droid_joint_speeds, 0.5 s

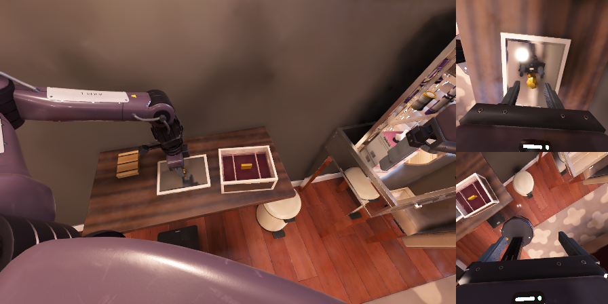R joints -12 133 39 123 -79 44 147, 403 -237 1248, 3 -2 -100, 2 -100 2, 110. L joints 98 60 -122 108 -65 -5 74, 442 315 922, 0 0 -100, 88 47 0, 50. Torso joints 822. Base. Head 17 53. Camera 149 45 1524, 56 16 -81, 29 -96 1

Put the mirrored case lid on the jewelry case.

[0.00, 0.00, 0.00, 0.00, 0.00, 0.00, 0.00, 0.00, -0.13, -0.06, -0.02, -0.09, 0.13, -0.05, -0.04, 0.55, 0.000, 0.000, 0.000, 0.000, 0.00, 0.00]
